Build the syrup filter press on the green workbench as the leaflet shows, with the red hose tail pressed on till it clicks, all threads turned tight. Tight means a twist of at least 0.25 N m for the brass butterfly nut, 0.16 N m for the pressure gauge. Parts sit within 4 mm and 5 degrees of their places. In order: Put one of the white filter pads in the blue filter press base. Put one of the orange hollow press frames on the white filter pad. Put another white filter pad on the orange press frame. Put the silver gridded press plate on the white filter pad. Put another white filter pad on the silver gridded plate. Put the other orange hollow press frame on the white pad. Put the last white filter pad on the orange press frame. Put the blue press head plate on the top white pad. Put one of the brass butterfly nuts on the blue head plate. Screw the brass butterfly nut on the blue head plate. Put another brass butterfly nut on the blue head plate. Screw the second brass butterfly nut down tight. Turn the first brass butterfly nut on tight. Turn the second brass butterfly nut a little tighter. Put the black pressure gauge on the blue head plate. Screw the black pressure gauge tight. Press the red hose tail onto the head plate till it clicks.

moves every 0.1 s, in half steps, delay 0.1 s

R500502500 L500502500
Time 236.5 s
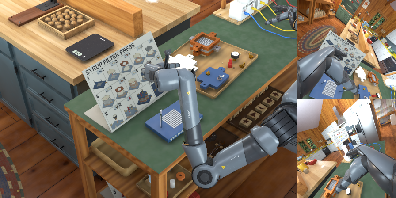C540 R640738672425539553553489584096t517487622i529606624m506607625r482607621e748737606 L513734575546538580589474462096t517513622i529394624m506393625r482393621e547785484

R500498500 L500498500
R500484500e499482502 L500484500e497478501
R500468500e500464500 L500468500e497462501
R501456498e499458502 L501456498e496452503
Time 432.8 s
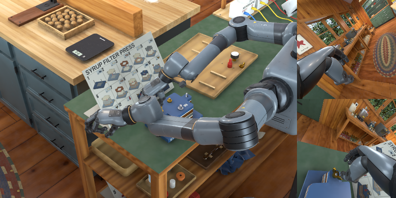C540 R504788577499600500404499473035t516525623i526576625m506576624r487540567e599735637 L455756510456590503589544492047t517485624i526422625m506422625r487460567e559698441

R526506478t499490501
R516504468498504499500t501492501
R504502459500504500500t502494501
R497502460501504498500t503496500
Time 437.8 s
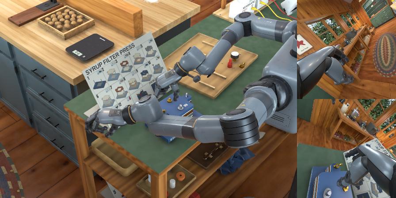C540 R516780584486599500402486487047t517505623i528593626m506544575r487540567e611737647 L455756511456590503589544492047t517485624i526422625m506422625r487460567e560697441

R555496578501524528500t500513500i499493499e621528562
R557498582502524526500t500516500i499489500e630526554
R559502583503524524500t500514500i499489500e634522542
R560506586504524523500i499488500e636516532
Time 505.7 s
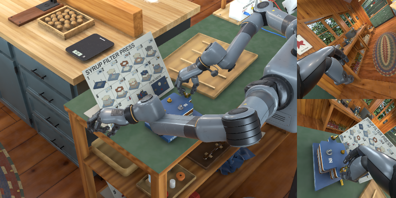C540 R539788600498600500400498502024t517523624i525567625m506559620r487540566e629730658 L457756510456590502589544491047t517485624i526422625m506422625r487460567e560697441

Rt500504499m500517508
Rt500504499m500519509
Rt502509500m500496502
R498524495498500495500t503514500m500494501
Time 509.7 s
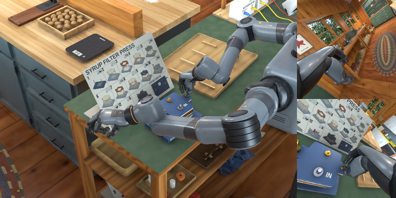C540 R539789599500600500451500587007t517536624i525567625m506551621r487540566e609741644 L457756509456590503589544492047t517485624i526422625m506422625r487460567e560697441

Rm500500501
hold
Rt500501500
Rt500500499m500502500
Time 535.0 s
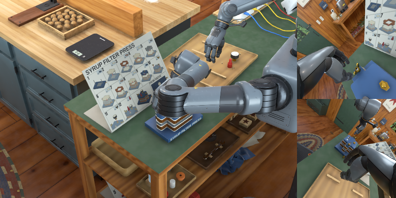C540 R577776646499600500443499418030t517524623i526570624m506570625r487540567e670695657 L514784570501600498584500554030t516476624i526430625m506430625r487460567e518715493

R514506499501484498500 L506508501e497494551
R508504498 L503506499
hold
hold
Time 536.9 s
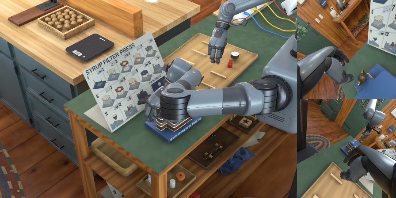C540 R578777646500600500449500414030t517524623i526570624m506570625r487540567e670696657 L506789563502600498583499555042t516482624i526424625m506424625r487460567e519715486

L490512513
L490504517
L492502518
L498502520e492504564
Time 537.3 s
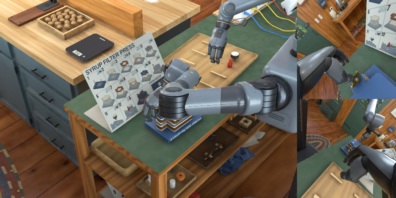C540 R578777646500600500449500414030t517524623i526570624m506570625r487540567e670696657 L504791567502600498584499555041t513481624i526424625m506424625r487460567e518716490

L504502523t504501500
L511502525t506503500
L518502526t509506501
R503504504 L523500524t510511502
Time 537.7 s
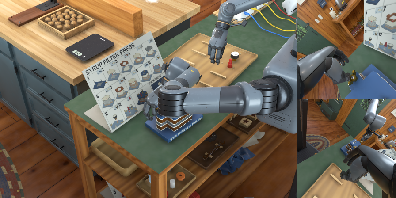C540 R578777645500600500449500414030t517524623i526570624m506570625r487540567e669695657 L506791569502600497583500555031t511471621i526424625m506424625r487460567e518716494

L527500522t510516503
L531500515t511522503
L530502508503502499500t512526504
L521506491500504500500t510520501
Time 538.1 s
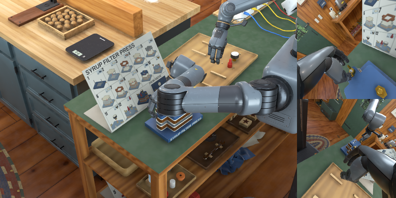C540 R579777647500600500448500414030t517524623i526570624m506570625r487540567e670695657 L512790573502600498585499553048t522489624i526424625m506424625r487460567e518717496

R498500495 L512502475500504500500t502506500
R496498486 L503502465500504500500t495494500
R496498486502498501500 L498502462500506500500t493490500
L492502468500508500500
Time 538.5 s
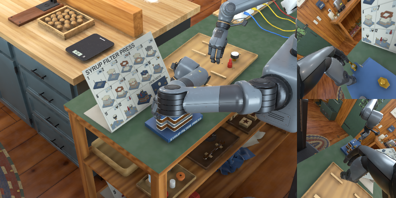C540 R578777646499600500449500414030t517524623i526570624m506570625r487540567e670695657 L513790566502600498587499550046t518486624i526424625m506424625r487460567e518716491

L487502479500508500500
L481502485500508500500t499498500
L476502486500508500500e497494519
R502500497 L474504493501508498500
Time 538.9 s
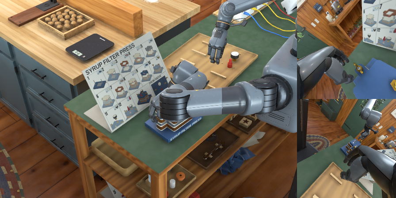C540 R578777646499600500449500414030t517524623i526570624m506570625r487540567e669695657 L509790564502600497590499544043t517483624i526424625m506424625r487460567e520714485

L472502501502508501500
L476502507502508501500
R502502497 L482504513500508500500
L485502519500508500500
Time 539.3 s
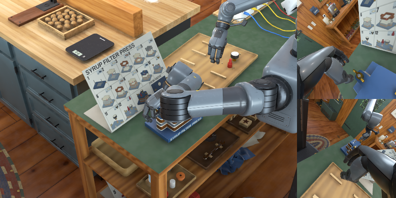C540 R578777646499600500449500414030t517524623i526570624m506570625r487540567e670695657 L504791566502600498592499539043t517483624i526424625m506424625r487460567e520714485

L490502522502508501500
L497502521502508501500
L505502524503508499500t504500500
L511502526503506499500t507502500
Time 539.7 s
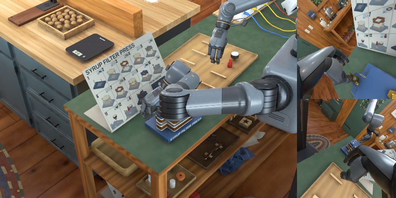C540 R578777645499600500450500414030t517524623i526570624m506570625r487540567e669696657 L504791570503600497594498533038t509478623i526424625m506424625r487460567e519715488

L517502528502506501500t509504501
R503504502 L524500527502508501500t511507501
R505504503498502499500 L529500525503508499500t512511502
L532500520503508499500t516517503e493500549
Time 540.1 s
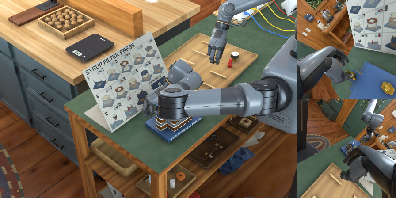C540 R578777645500600500449500414030t517524623i526570624m506570625r487540567e669696657 L506791571502600497596499528028t509468620i526424625m506424625r487460567e519715490

L535500515504508500500t517522504
R504504505500500500500 L530504500502506501500t515522503
L515506481500506500500t500504501
R495498488 L502502464500506500500t493496500
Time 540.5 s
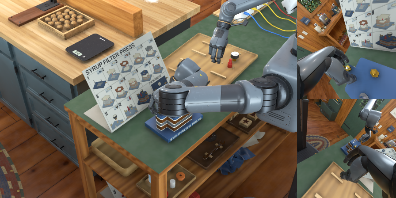C540 R580778648500600499448499414030t517524623i526570624m506570625r487540567e670695657 L513791575502600498598498521050t525490624i526424625m506424625r487460567e519714489

R493496484503498499500 L496502457500506500500t492493500
R495498488 L493502464500506500500t495495499
L491502479500506500500
R503504502 L507506504
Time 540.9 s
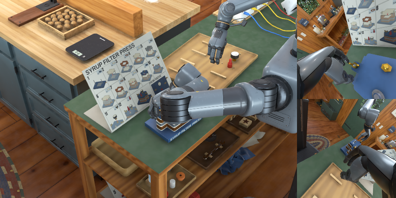C540 R578777646500600500450500414030t517524623i526570624m506570625r487540567e669695657 L511791567502600498599498517043t517483623i526424625m506424625r487460567e521713482

L524510523
R504502497 L520508518
L507502504500502500500
Li500502500
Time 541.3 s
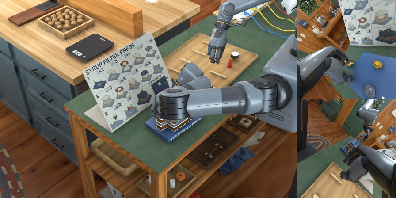C540 R578777646500600500450500414030t517524623i526570624m506570625r487540567e669695657 L515792571502600497599498516044t517483623i526422625m506424625r487460567e519715486

L501502494503500499500i500503500
R502500497
R502500497500502500500 L500502496500500500500i500504499
hold
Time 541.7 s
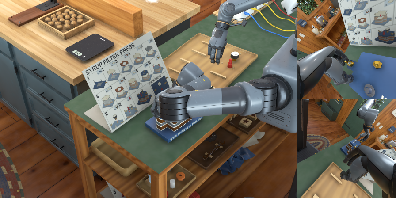C540 R578777646500600500449500414030t517524623i526570624m506570625r487540567e670695657 L515792571502600498599498516044t517483623i526422625m506424625r487460567e519715486

Li500505499
hold
hold
hold
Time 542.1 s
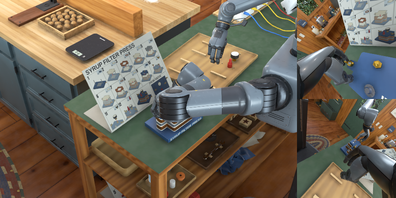C540 R578777646500600500449500414030t517524623i526570624m506570625r487540567e670695657 L515792571502600498599498516043t517483623i526423624m506424625r487460567e519715486

Li500505500
hold
Li499506500
hold
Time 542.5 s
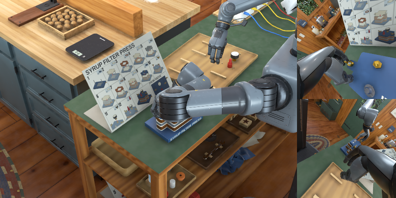C540 R578777646500600500449500414030t517524623i526570624m506570625r487540567e670695657 L515792571502600498599498516043t517483623i526423625m506424625r487460567e519715486

hold
hold
hold
Li500505499
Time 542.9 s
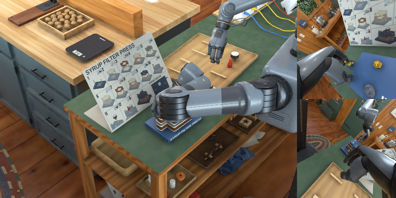C540 R578777646500600500449500414030t517524623i526570624m506570625r487540567e670695657 L515792571502600498599498516043t517483623i526424625m506424625r487460567e519715486

hold
hold
hold
hold
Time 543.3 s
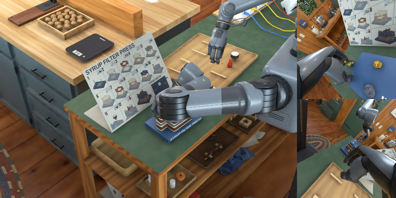C540 R578777646500600500449500414030t517524623i526570624m506570625r487540567e670695657 L515792571502600498599498516043t517483623i526424625m506424625r487460567e519715486

hold
hold
hold
hold
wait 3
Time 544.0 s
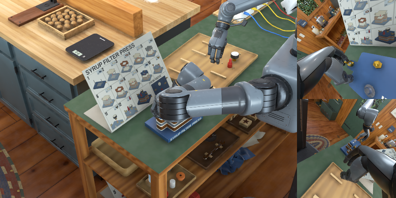C540 R578777646500600500449500414030t517524623i526570624m506570625r487540567e670695657 L515792571502600498599498516043t517483623i526424625m506424625r487460567e519715486

hold
hold
hold
hold
Li500504499
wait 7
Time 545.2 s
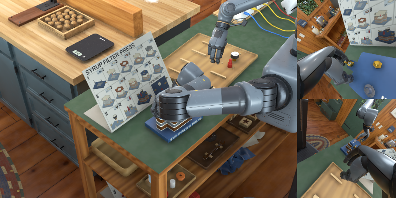C540 R578777646500600500449500414030t517524623i526570624m506570625r487540567e670695657 L515792571502600498599498516043t517483623i526424624m506424625r487460567e519715486

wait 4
Li500504500
hold
L496498495
L487494495503500504500
L480492496
L475492495503500504500i500499500
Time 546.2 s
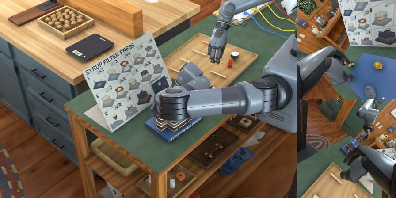C540 R578777646500600500449500414030t517524623i526570624m506570625r487540567e670695657 L513791571501600499599499516041t517483623i526427624m506424625r487460567e520715485

L474494493503500502500i500497500e495494529
L478498486
L480500482i500498500
L480502482
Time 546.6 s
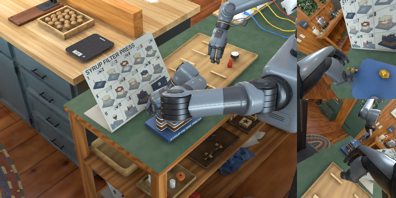C540 R578777646500600500449500414030t517524623i526570624m506570625r487540567e670695657 L508789570500600500599500516042t517483623i526425624m506424625r487460567e521713482

L477504483i500499500
L475504488
L474502497
L476502505
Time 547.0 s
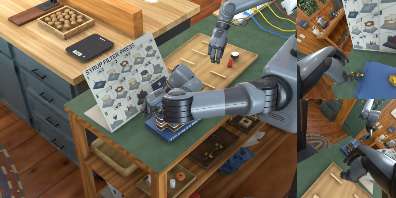C540 R578777646500600500449500414030t517524623i526570624m506570625r487540567e670695657 L503789568500600500599500516043t517483623i526424624m506424625r487460567e521713480

L479502513t501498500
L483502518t501496500
L489502519t502495500
L497502521
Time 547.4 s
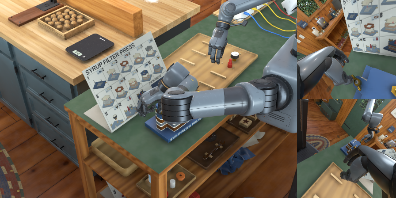C540 R578777646500600500449500414030t517524623i526570624m506570625r487540567e670695657 L499789572500600500599500516044t514484623i526424624m506424625r487460567e520714484

L506502522t504495500
L513502521
L521502516t504499501e489504560
L525504509t504502501e491502557
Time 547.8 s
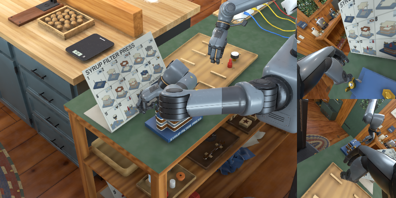C540 R578777646500600500449500414030t517524623i526570624m506570625r487540567e670695657 L501789577500600500599500516037t517477623i526424624m506424625r487460567e519714488

L527504501t503505501
L529504493t502507501
L527504485t500508501
L523504479t499508501
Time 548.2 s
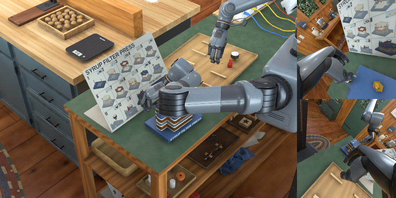C540 R578777646500600500449500414030t517524623i526570624m506570625r487540567e670695657 L506789577500600500599500516038t521478624i526424624m506424625r487460567e519714489

L516504472t497508500
L509502468t496506500
L501502466
L491504467t495503499
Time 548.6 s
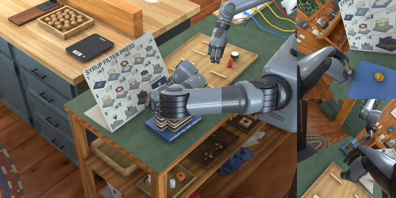C540 R578777646500600500449500414030t517524623i526570624m506570625r487540567e670695657 L509789573500600500599500516045t520485624i526424624m506424625r487460567e520714484

L485504473t496501499
L479502477t496498499
L475502484t498496500
L473502492t499494500
